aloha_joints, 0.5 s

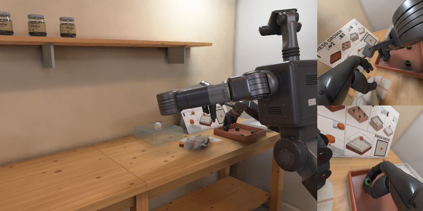R joints 35 12 -47 119 -15 -110 77, 474 -77 744, 19 11 -98, 82 -56 10, 15, tips 15 26 125, 24 57 126, 6 54 126, -10 43 56, -22 42 51. L joints 81 49 -78 125 59 -56 42, 442 59 829, -2 -18 -98, -76 64 -10, 35, tips 15 -21 125, 24 -72 126, 7 -72 125, -10 -41 66, -22 -39 59. Torso joints 181. Base. Camera -558 1005 1156, 85 -50 -18, -51 -86 -2
[1.412, 0.856, -1.355, 2.189, 1.035, -0.977, 0.734, 0.37, 0.015, -0.021, 0.125, 0.024, -0.072, 0.126, 0.007, -0.072, 0.125, -0.010, -0.041, 0.066, -0.022, -0.039, 0.059, 0.615, 0.208, -0.829, 2.069, -0.254, -1.915, 1.351, 0.16, 0.015, 0.026, 0.125, 0.024, 0.057, 0.126, 0.006, 0.054, 0.126, -0.010, 0.043, 0.056, -0.022, 0.042, 0.051, 0.181, 0.000, 0.000, 0.000]

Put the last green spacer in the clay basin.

[1.412, 0.855, -1.355, 2.189, 1.035, -0.977, 0.733, 0.37, 0.015, -0.022, 0.125, 0.024, -0.072, 0.126, 0.007, -0.071, 0.125, -0.010, -0.041, 0.066, -0.022, -0.039, 0.059, 0.578, 0.223, -0.838, 2.043, -0.269, -1.857, 1.374, 0.00, 0.016, 0.037, 0.122, 0.022, 0.052, 0.124, 0.006, 0.049, 0.124, -0.011, 0.043, 0.055, -0.021, 0.042, 0.051, 0.181, 0.000, 0.000, 0.000]
